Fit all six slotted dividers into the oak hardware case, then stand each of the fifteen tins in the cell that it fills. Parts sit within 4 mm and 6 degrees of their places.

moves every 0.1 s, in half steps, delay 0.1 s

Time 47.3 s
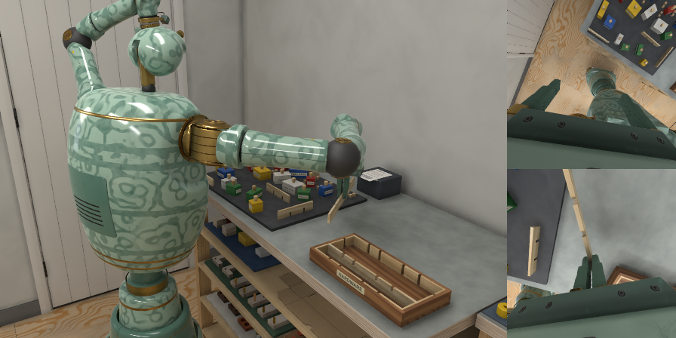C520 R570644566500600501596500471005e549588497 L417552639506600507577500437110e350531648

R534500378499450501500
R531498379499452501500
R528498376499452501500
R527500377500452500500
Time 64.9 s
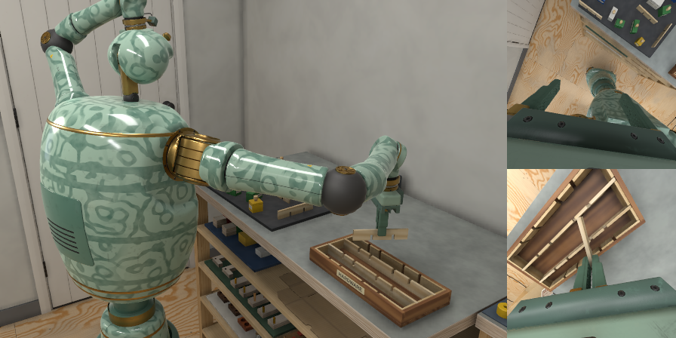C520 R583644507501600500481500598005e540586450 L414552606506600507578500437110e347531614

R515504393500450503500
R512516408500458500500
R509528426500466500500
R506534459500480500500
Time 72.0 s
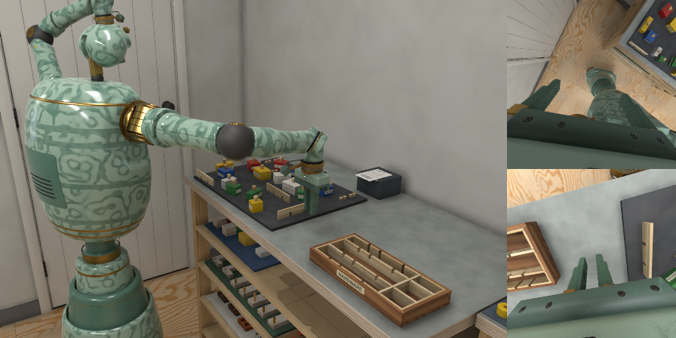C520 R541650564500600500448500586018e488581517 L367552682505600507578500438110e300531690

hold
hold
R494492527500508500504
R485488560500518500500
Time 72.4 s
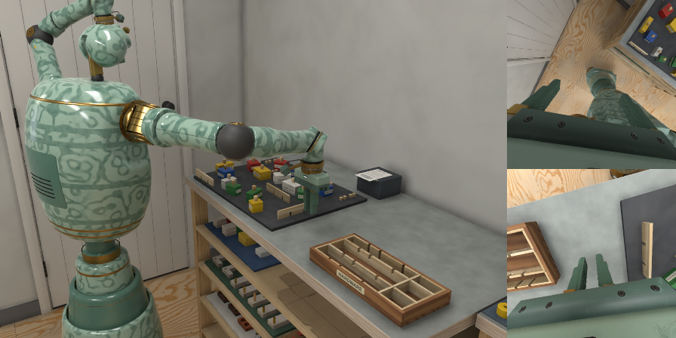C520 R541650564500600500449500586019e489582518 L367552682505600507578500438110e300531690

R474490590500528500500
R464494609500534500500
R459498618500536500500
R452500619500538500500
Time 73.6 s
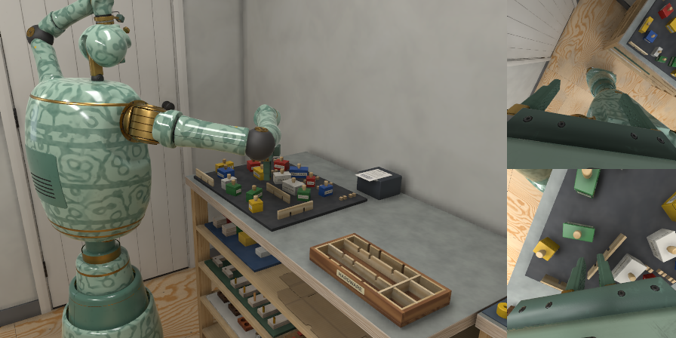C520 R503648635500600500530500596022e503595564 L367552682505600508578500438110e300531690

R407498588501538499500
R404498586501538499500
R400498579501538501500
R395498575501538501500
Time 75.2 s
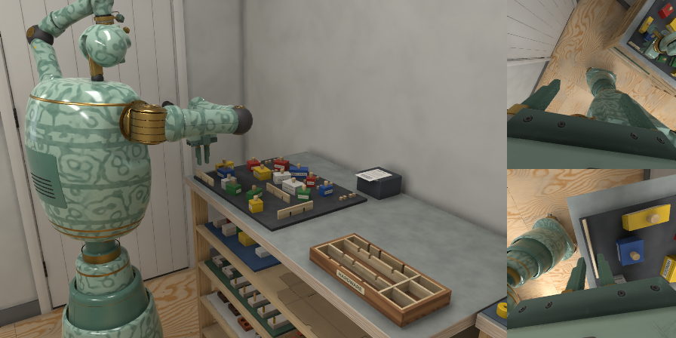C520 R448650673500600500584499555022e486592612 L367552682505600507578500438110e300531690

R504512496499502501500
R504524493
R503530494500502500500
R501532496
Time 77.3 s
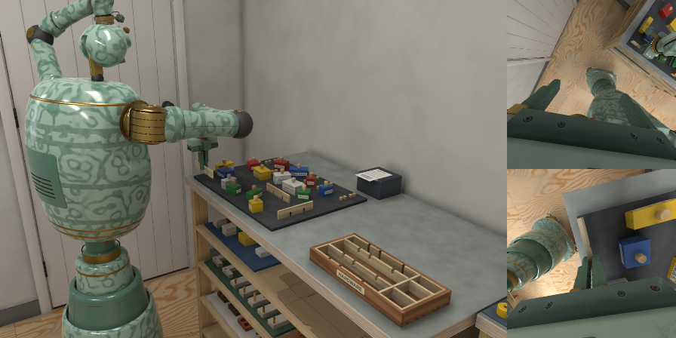C520 R449650672500600500585500553005e487591611 L367552682505600507578500438110e300531690

R500476500
hold
hold
hold
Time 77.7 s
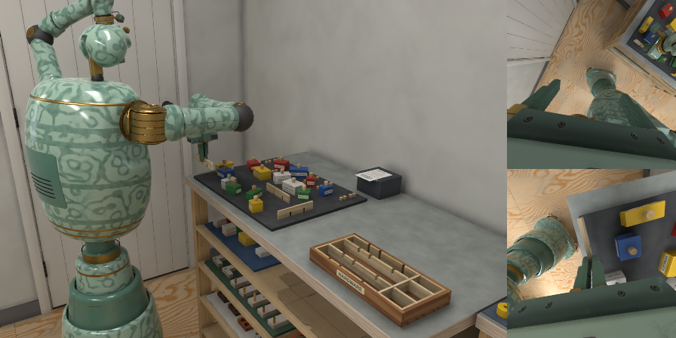C520 R449647672500600500585500553005e487589612 L367552682505600507578500438110e300531690

B500498500
B500491500
B499480500
B499470500
B499461499
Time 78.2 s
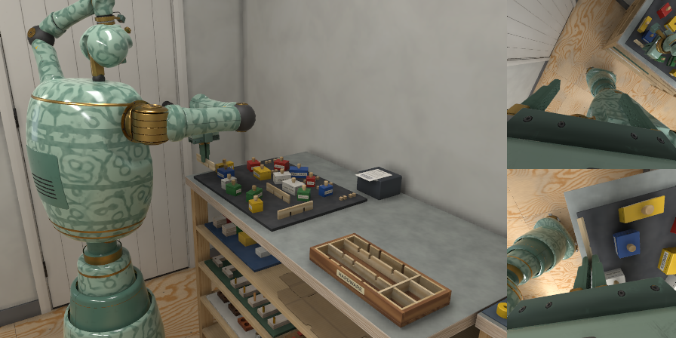C520 R453647668500600499585500553005e494589606 L371553679506600507578500438110e306531685

B499454499
B498449500
B498445500
B498444499
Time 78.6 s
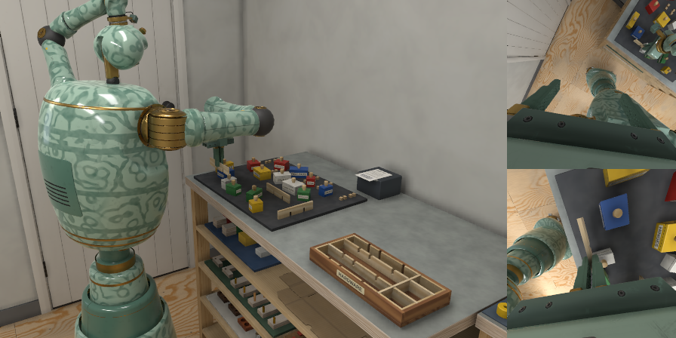C520 R470647654500600500585500553005e510589592 L388553665506600507578500438110e323531670

B498445499
B499449499
B499454500
B499461500
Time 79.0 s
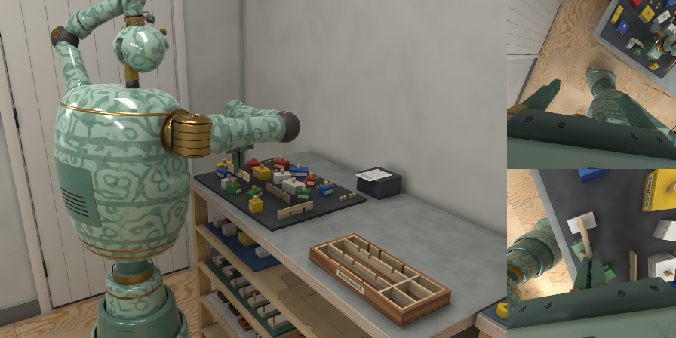C520 R488647638500600500585500553005e528589577 L406552649505600507578500438110e341531656

B499470500
B499480500
B500491500
hold
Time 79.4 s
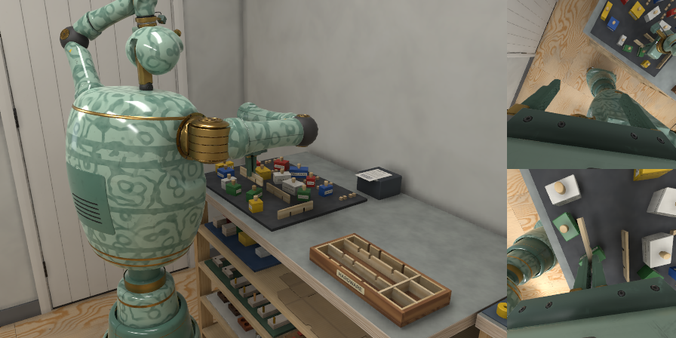C520 R497647630500600500585500553005e535589571 L415552641505600508578501438110e348531650

hold
hold
hold
hold
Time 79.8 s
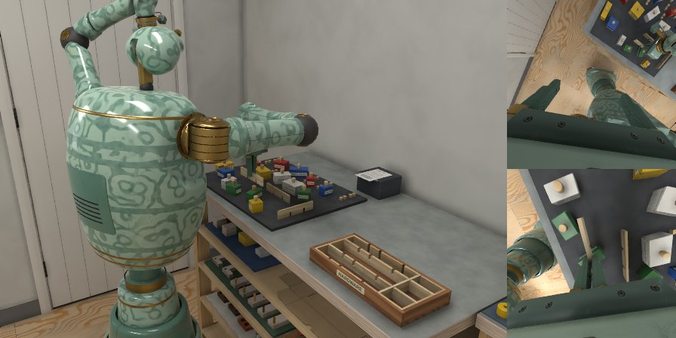C520 R496647631500600500585500553005e535589571 L415552642505600507578500438110e348531650

hold
R519490488500492500500
R546480471500482500500
R569484452500474500500
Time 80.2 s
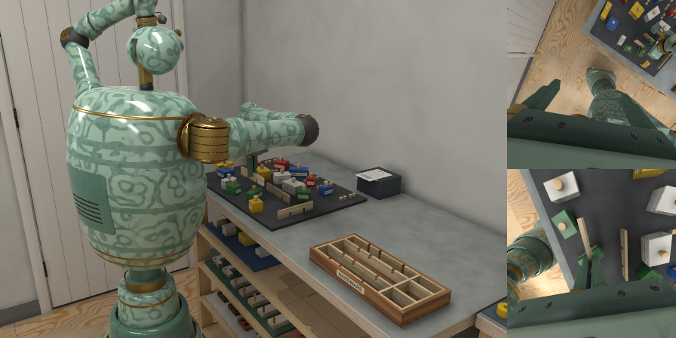C520 R501645628500600500581500559005e538589566 L414552642506600507578500438110e347531650

R584492439500466500500
R591498429497462500500
R592500422497460500500
R588500418499460499500
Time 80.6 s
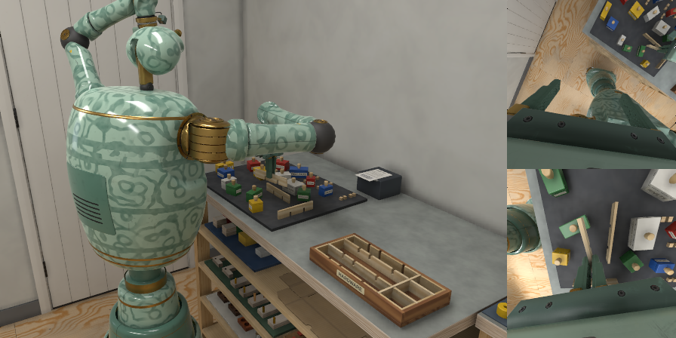C520 R518644615500600500565500576005e547590546 L415552642506600507578500438110e347531650

R585500412499460499500
R577500408497460500500
R574500405499460501500
R570500401500460500500
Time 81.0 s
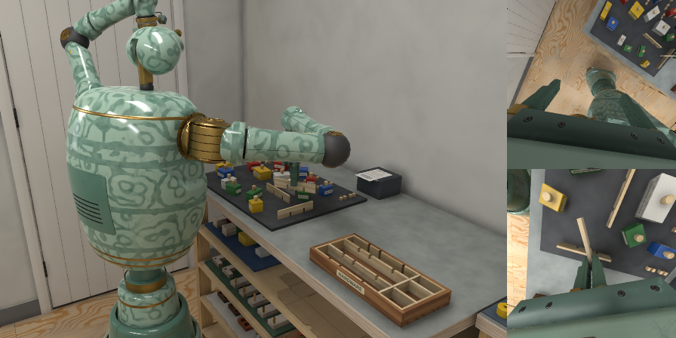C520 R536644596500600500538500592005e550592522 L415552642506600507578500438110e347531650

R564500399499462499500
R560498395497462500500
R554498392499460501500
R548500389500460500500
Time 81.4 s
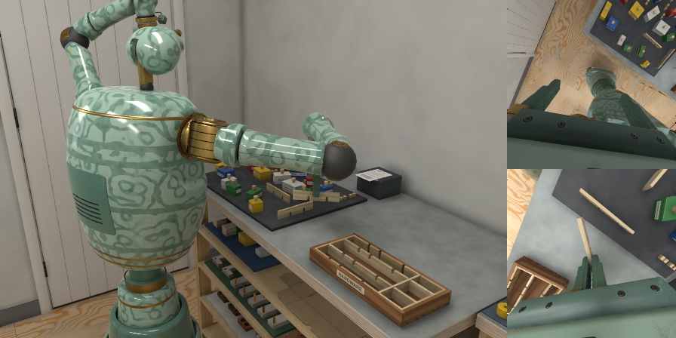C520 R550644573500600500509500600005e547590499 L415552642506600507578500438110e347531650

R545500387499460499500
R538498385499460499500
R533500383499458501500
R525500382499458501500
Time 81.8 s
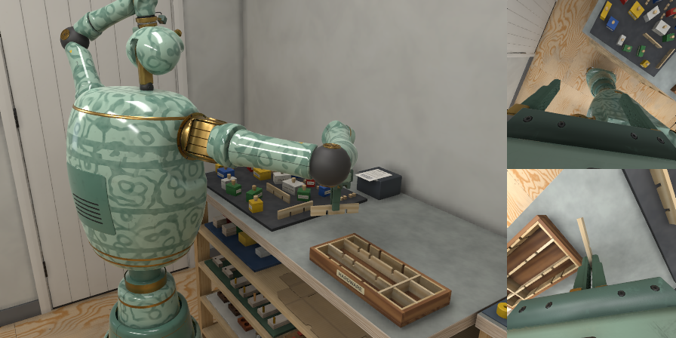C520 R559644548500600500478500598005e536582478 L415552642505600507578500438110e347531650

R520504385500460500500
R512516399500466500500
R507526422500474500500
R504534455499484499500
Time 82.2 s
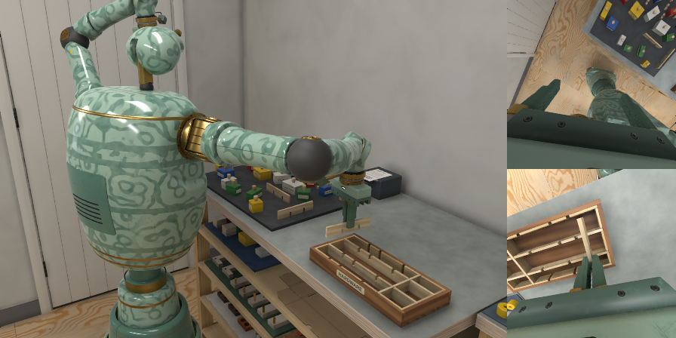C520 R563647525500600501453500588005e525575465 L414552642506600507578500438110e347531650

R501534484
R500522500
hold
hold
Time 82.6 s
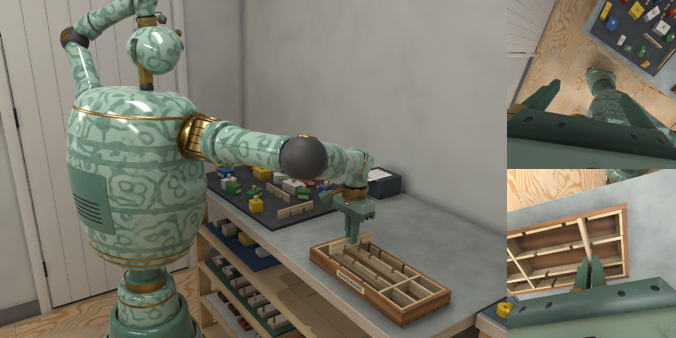C520 R563653522500600500449500586005e525575465 L415552642505600507578500438110e347531650

hold
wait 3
R501500499
hold
hold
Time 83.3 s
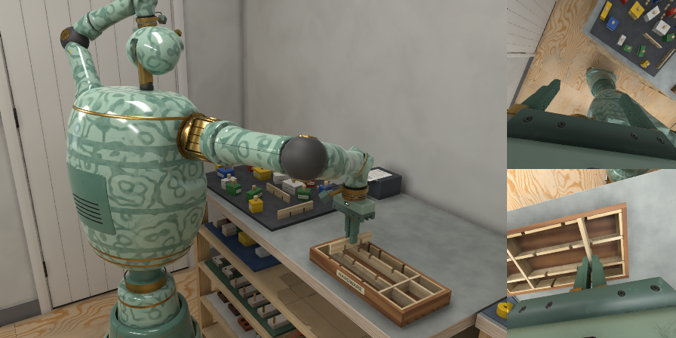C520 R564653521500600500449500586005e525575465 L415552642505600507578500438110e348531650

hold
R499500501501502499500e497504497
R499504504504502493500e493506493
R499506507507502490500
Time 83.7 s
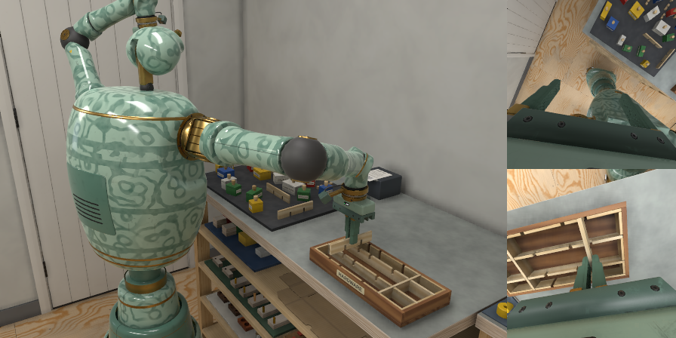C520 R563653522503600501449500586005e524576465 L415552642505600507578500438110e348531650

R499508504
R499510501503500497500
R500512500
R497508497
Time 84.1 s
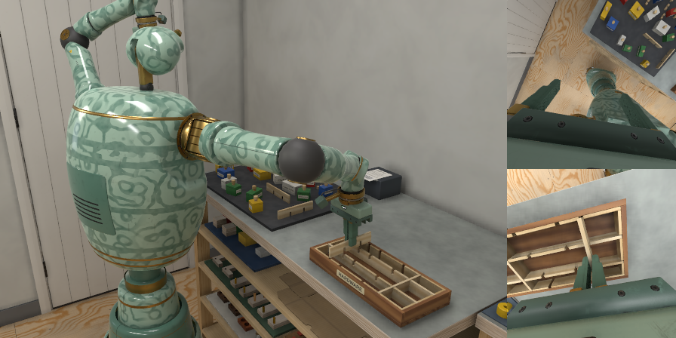C520 R563656523506600504450500587005e524576464 L415552642505600507578500438110e348531650

R494502495
R496500496499502501500
R499502499497500503500
R500506500495500506500
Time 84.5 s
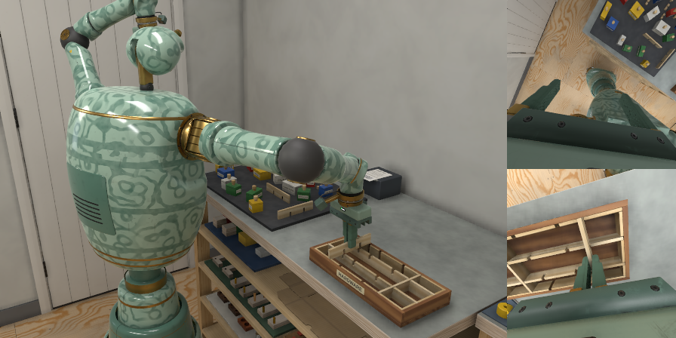C520 R563656522505600503450500587005e524576464 L415552642505600507578500438110e347531650

R500508500495500509500
R499510501496500507500
R500510500
R499510499499500501500
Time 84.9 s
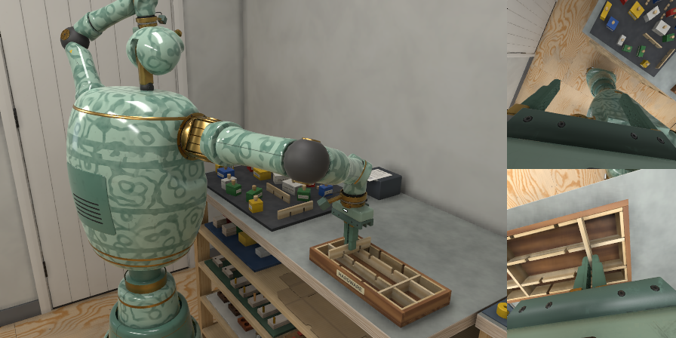C520 R563659522500600500450500587005e526577467 L415552642505600507578500438110e348531650

R499510499
R499512499
R499512499
R499510499
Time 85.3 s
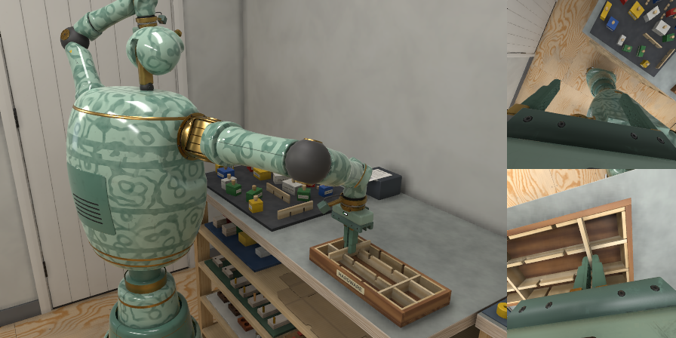C520 R563661522500600500450500587005e527577467 L415552642505600507578500438110e348531650

R499510499
R499510499
R497510500
R497506500500500500513
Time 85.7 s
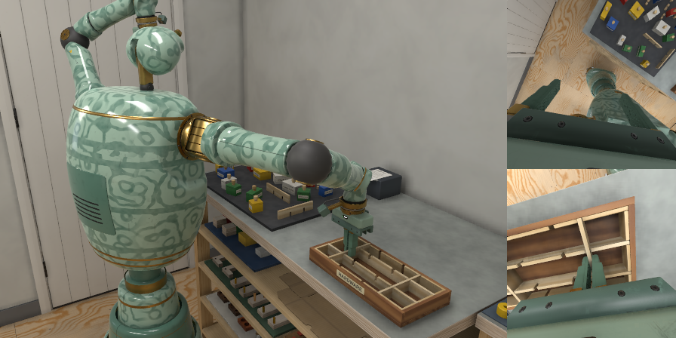C520 R563663522500600500450500587005e528578468 L415552642505600507578500438110e348531650

hold
R500500500
hold
hold
hold
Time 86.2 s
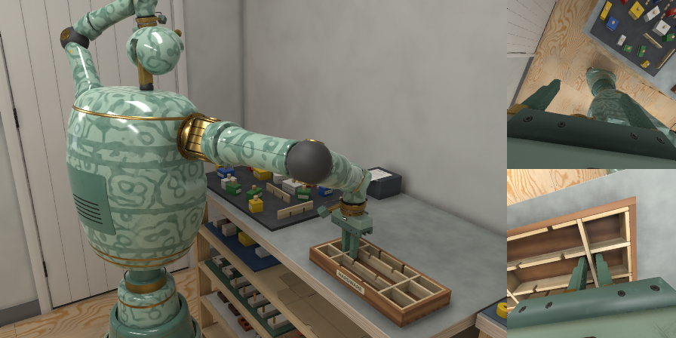C520 R563664522500600500450500587018e528578468 L415552642505600507578500438110e348531650

R500494500
R500468500
R499442507500500500504
R496434534
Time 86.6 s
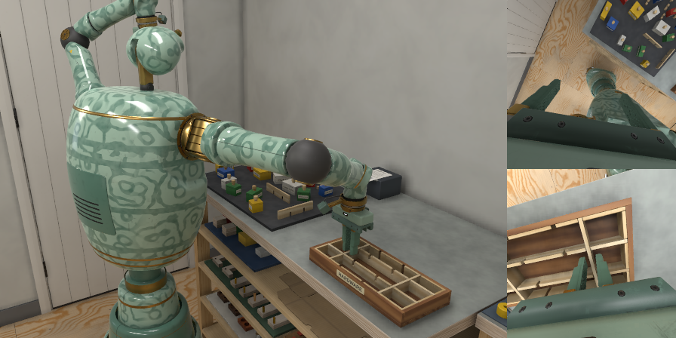C520 R563657523500600500450500587022e527577467 L415552642505600507578500438110e348531650

R494438565501498501500
R488460598
R479484620500498500500
R469498627500498500500
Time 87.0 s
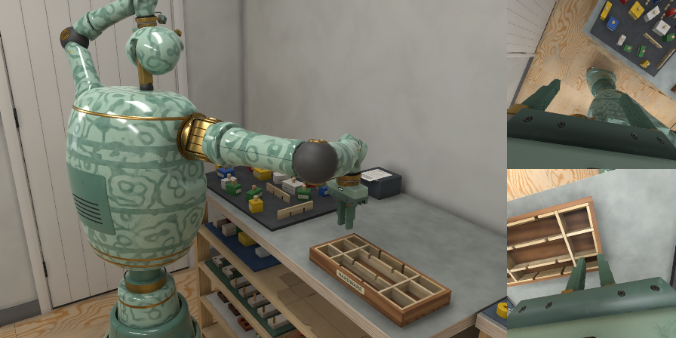C520 R560648543500600500449500586022e535582476 L415552642505600508578500438110e348531650

R462500623500496500500
R455500619e549536597
R448498618
R439498615501496501500
